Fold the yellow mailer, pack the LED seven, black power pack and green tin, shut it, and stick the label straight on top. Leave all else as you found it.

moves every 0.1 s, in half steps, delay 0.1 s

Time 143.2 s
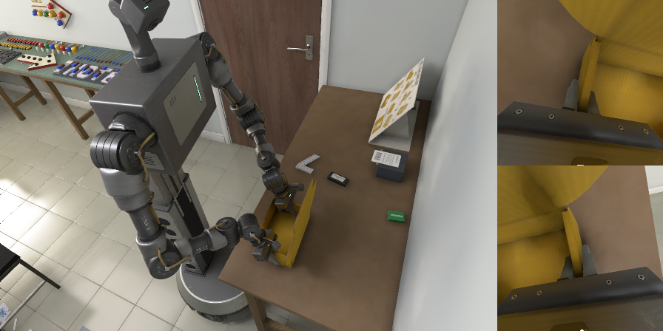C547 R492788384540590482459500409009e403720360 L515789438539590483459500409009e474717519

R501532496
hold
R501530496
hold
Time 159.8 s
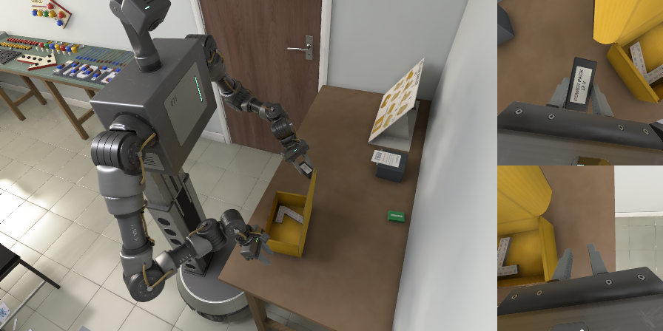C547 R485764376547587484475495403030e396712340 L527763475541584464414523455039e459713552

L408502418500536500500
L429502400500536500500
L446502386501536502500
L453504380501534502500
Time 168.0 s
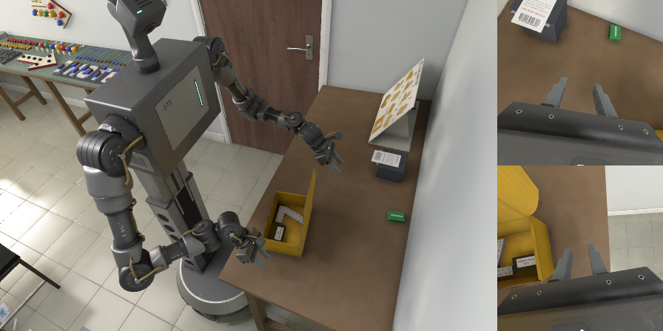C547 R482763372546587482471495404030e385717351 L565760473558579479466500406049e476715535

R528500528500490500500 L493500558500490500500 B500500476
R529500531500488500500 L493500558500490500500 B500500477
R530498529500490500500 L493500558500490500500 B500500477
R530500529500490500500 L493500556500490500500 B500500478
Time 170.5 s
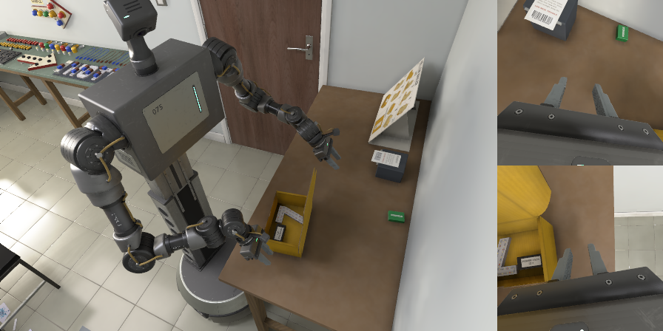C547 R485763376547587483475495403030e384720366 L567760477557580481469499405049e483711537

L576488417503500511500
L574486416503500511500
L571486420504500509500
L571484420504500509500
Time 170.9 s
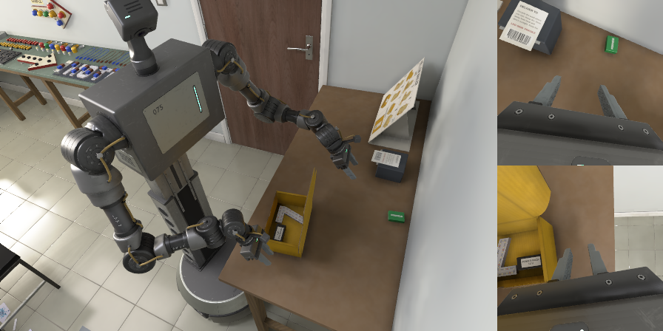C547 R485764375547587483475495403030e384720366 L582757461552584483469499405070e499712517

L571484420504500509500
L573486420504500509500
L573486420504500509500
L573484420504500509500
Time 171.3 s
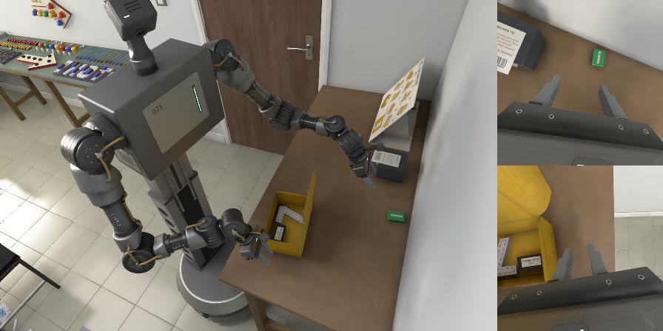C547 R485763375547587483475495403030e384720366 L594755447547587485469500405070e510707503

L571484420503500511500
L573486420504500509500
L568486425502500509500
L544490452
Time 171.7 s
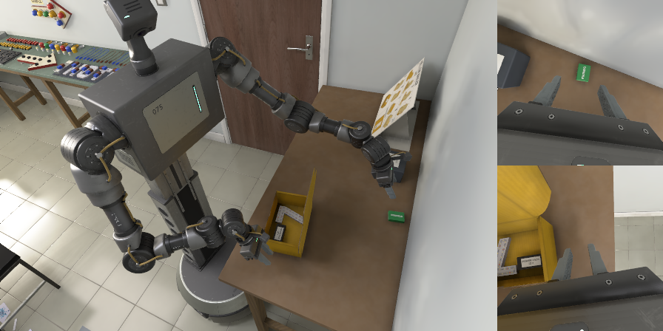C547 R485763375547587483475495403030e384720366 L611752429540591487469500405070e529688478

L518494480501500502500
hold
L499498502
hold
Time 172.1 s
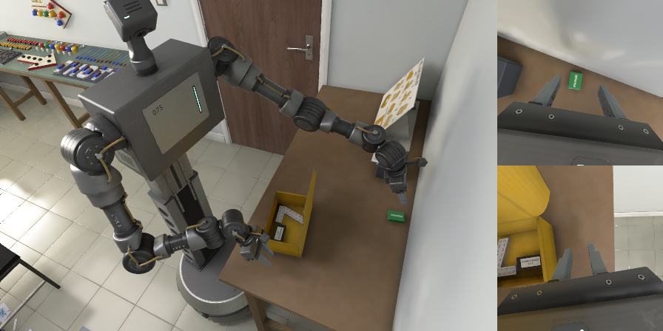C547 R485763375547587483475495403030e384720366 L615751425538591488469500405070e531683473

hold
R501500498 L501502498
L500506500e496510499
Re501512502 L499510502e498516501
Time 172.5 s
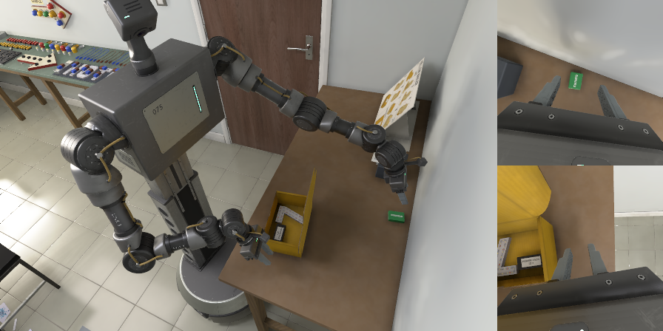C547 R485764375547587483475495403030e384721366 L615751425539591488469500405070e531684473

R499498502e501520502 L498518501e499522502
Re501526504 L500524500e501524502
Re503532505 L501530498e500532500
Re504538507 L502534501e500536500
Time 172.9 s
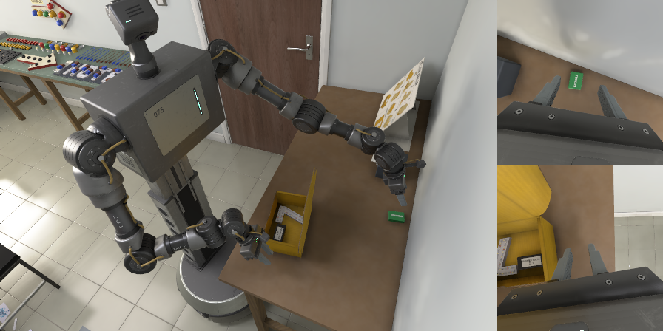C547 R485763375547587483475495403030e384725367 L614755425539591488469500405070e531688473

Re506542510 L500538500e499540502
Re507546512 L500542500e499544502
R500498500e509548513 L500544500e499548502
Re511550513 L500546500e500548500
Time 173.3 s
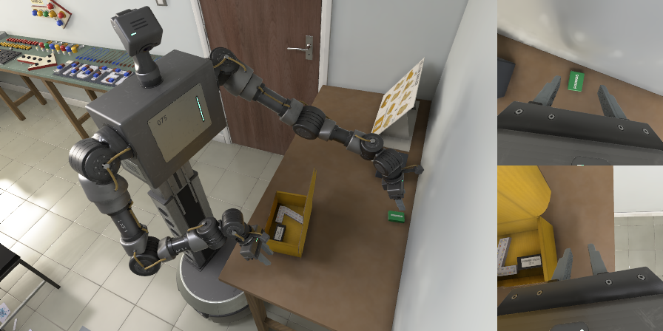C547 R485763375547587483475495403030e385734369 L614763425539591488469500405070e531697473

Re513550514 L500548500e500548500
Re515550512 L500548500e500548500
Re515548512 L500544500e499548502
R500500500e516544510 L500542500e499546502
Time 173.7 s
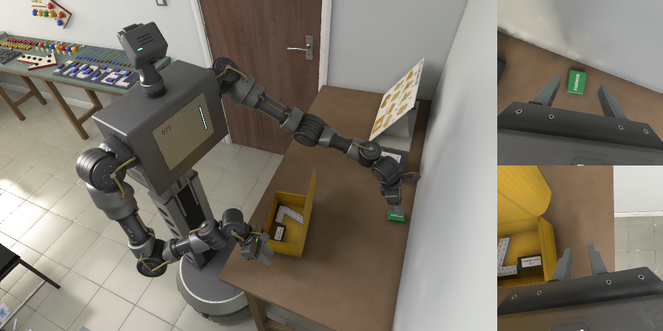C547 R485763375547587483475495403030e388744372 L615773425539591488469500405070e531706473

Re516540509 L500540500e499540502
Re517536507 L500536500e500536500
R500500500e515530506 L500530500e500532500
Re512524503 L500524500e500526500
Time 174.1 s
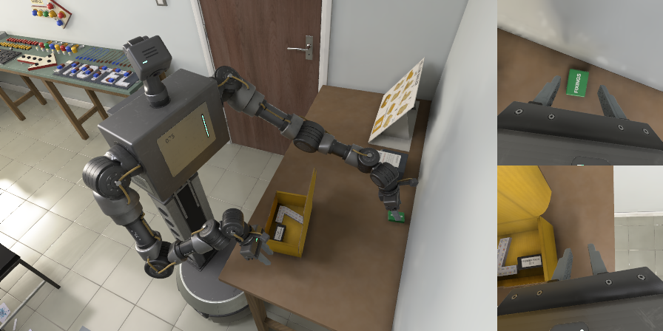C547 R485763375547587483475495403030e390750373 L615779425539591488469500405070e531712473

R500500500e510518503 L498520499e500520500
Re506512502 L498514499e500514500
R500502500
hold
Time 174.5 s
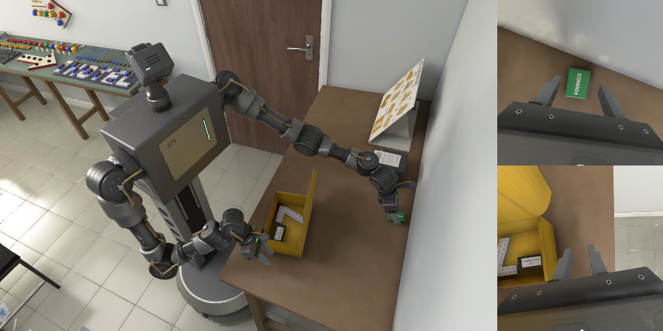C547 R485763375547587483475495403030e392754374 L614784425539591488469500405070e531716473

L500500500
hold
hold
L502514501500498500500
L502528501500496500500
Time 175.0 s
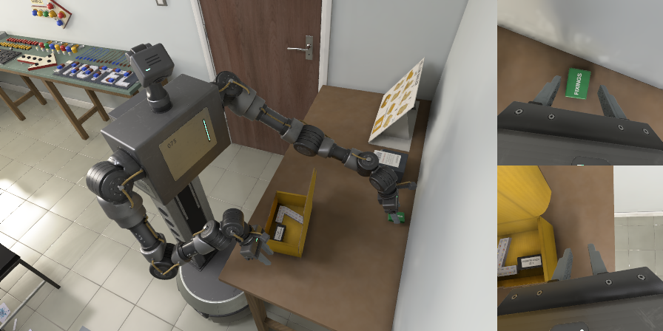C547 R485763375547587483475495403030e392754374 L615784425539591488469500405070e531716473

L502534501500494500500
L501526502
L502514501
hold
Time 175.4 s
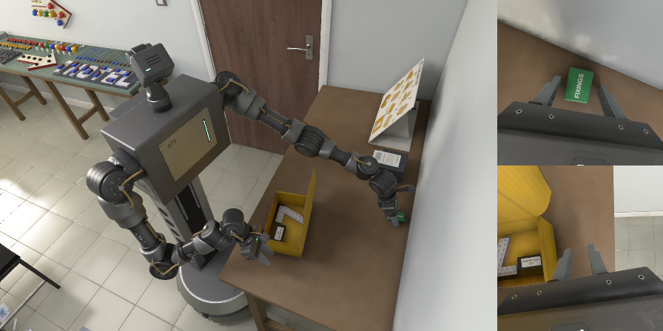C547 R485764375547587483475495403030e392754374 L615789425539591489472500404070e532714470

hold
L499500502500498500470
hold
hold
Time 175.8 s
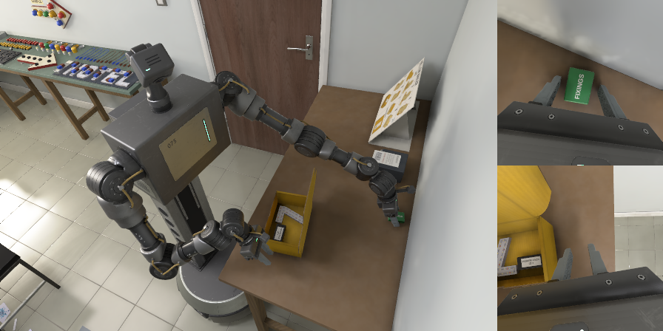C547 R485763375547587483475495403030e392754374 L615790425539591489473500404061e532714469

L500500500
hold
hold
L500500500500500500495
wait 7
L499500502
hold
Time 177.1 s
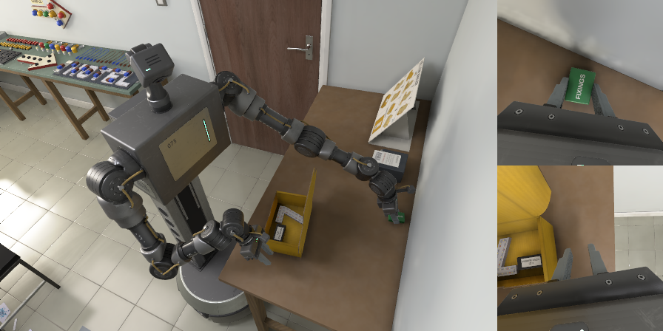C547 R485763375547587483475495403030e392754374 L615790426539591489473500404044e532714469

hold
hold
hold
L498496499
Re494492498 L498492499e499496504
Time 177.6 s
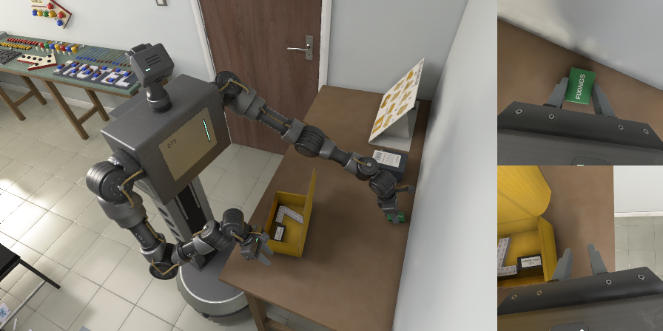C547 R485764375547587483475495403030e392754374 L615790426539591489473500404044e531714470

Re491484495 L500484500e499486502
R498502499e487476494 L500476500e502474501
Re485472494 L500470500e499472502
Re483466493 L500466500e499466502
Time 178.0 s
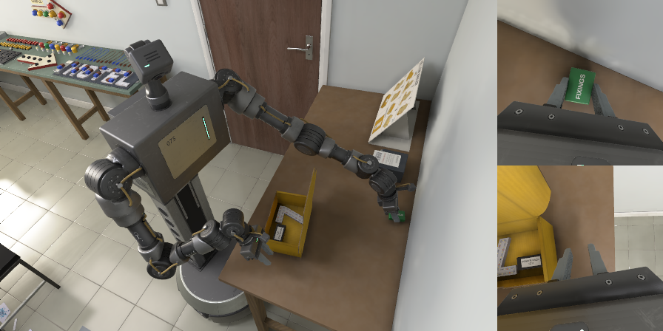C547 R485764375547587483475495403030e390750373 L615786426539591489473500404044e532710470

Re484462491 L500462500e499462502
Re484458490 L500458500e499460502
Re484456490 L500454500e499460504
Re486454490 L500452500e499458504
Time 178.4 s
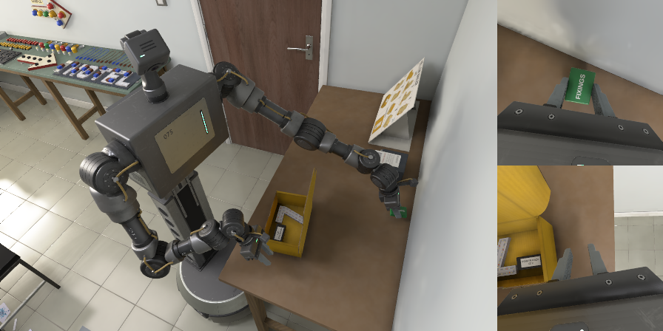C547 R485764375547587483475495403030e387742371 L615778426539591489473500404044e531703470

Re487454488 L498452499e499458504
Re489452487 L500452500e499458504
Re491452487 L500454500e499458504
R500500500e493454488 L500456500e499458502
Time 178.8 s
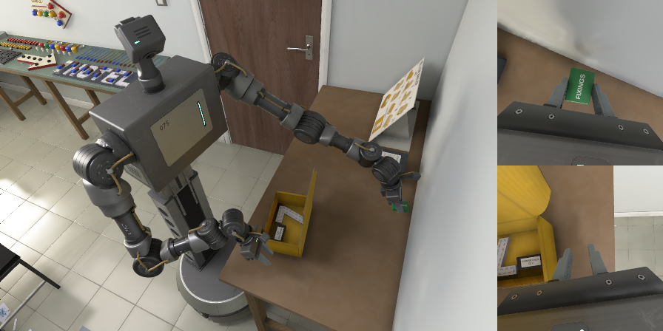C547 R485764375547587483475495403030e385733368 L615768426539591489473500404044e531695471

Re492454490 L500458500e499458502
Re494454492 L500460500e500456500
R500498500e496454493 L500466500e501452496
Re497462495 L500470500e501460496
